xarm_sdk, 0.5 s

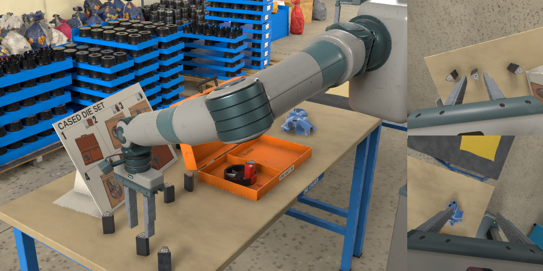R 469 -498 1160, 0 0 -100, -94 -35 0, 128. L 330 667 883, 0 0 -100, 100 8 0, 50. Base. Camera -526 1278 1589, 66 -63 -40, -69 -72 0
right.set_servo_cartesian([469.3, -498.2, 1159.7, -180.0, -0.2, -69.7])
right.set_gripper_position(850)
left.set_servo_cartesian([330.0, 666.5, 882.8, 179.9, 0.0, 94.4])
left.set_gripper_position(331)
base.move(0.0, 0.0, 0.0)

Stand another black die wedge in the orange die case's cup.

right.set_servo_cartesian([469.1, -498.3, 1159.7, -179.9, -0.1, -69.7])
left.set_servo_cartesian([328.3, 667.4, 867.1, 180.0, 0.0, 95.4])
